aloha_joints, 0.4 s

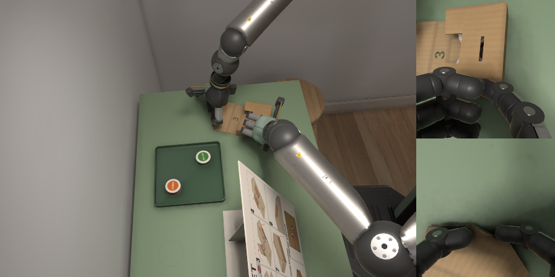R joints 96 20 -129 69 -47 8 -142, 691 -193 7, 22 2 -97, 27 -96 4, 21, tips 0 -22 128, 23 92 138, 0 17 130, -23 94 137. L joints 64 23 -80 91 -51 -9 123, 536 -103 44, 10 -63 -77, -91 24 -32, 0, tips 0 -1 145, 23 -11 108, 0 -11 108, -23 -11 108. Torso joints 779. Camera 642 550 955, 5 -57 -82, -100 0 -6
[1.122, 0.406, -1.402, 1.593, -0.882, -0.157, 2.154, 0.00, 0.000, -0.001, 0.145, 0.023, -0.011, 0.108, 0.000, -0.011, 0.108, -0.023, -0.011, 0.108, 1.669, 0.348, -2.252, 1.196, -0.828, 0.144, -2.472, 0.16, 0.000, -0.022, 0.128, 0.023, 0.092, 0.138, 0.000, 0.017, 0.130, -0.023, 0.094, 0.137, 0.779]

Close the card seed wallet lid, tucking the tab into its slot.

[1.113, 0.399, -1.412, 1.572, -0.874, -0.156, 2.140, 0.03, 0.000, 0.010, 0.150, 0.023, -0.011, 0.109, 0.000, -0.012, 0.108, -0.023, -0.011, 0.109, 1.634, 0.399, -2.190, 1.337, -0.828, -0.150, -2.451, 0.16, 0.000, -0.022, 0.129, 0.023, 0.094, 0.136, 0.000, 0.017, 0.130, -0.023, 0.094, 0.135, 0.782]
